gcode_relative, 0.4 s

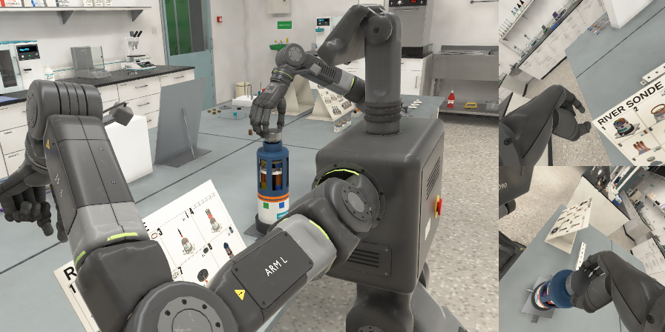R 381 -250 314, 0 -1 -100, 18 98 -1, 48, tips 14 16 124, 21 79 125, 4 78 125, -12 73 122, -27 75 109. L 382 439 333, 0 0 -100, -100 0 0, 9, tips 15 -30 124, 15 -65 125, 6 -43 74, -10 -40 66, -22 -39 60. Base. Camera -161 747 626, 50 -80 -34, -85 -52 -3

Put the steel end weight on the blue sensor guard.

T1 G91 G1 X0.3 Y0.1 Z-5.3 A0.0 B0.0 C0.0 S32.6
T1 M100 (thumb) 1.5 3.2 -1.1
T1 M100 (index) 0.1 -2.0 -0.3
T2 G91 G1 X-0.4 Y0.1 Z0.1
